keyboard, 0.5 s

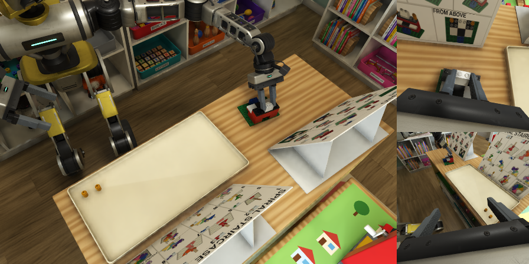R -376 663 496, 82 57 5, 19 -19 -96, 110. L 274 819 662, 22 84 -49, -90 -1 -43, 30. Camera 902, 3 83 55, 100 -4 0

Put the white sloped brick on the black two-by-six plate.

L> a1 s1 i1 x30
